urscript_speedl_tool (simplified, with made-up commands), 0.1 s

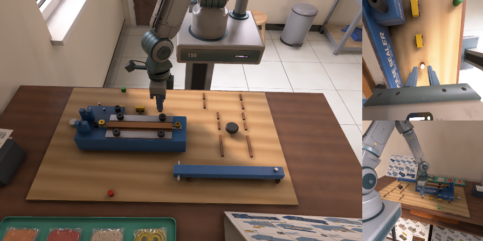R -56 595 563, 0 100 0, 4 0 100, 26. Base. Camera 646, 2 77 63, 100 -3 0

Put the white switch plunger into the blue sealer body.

speedl(in_tool([0.008, 0.006, 0.035, 0.00, 0.00, 0.00]), a=5)
rq_move(196)
set_base([0.000, 0.000, 0.00])
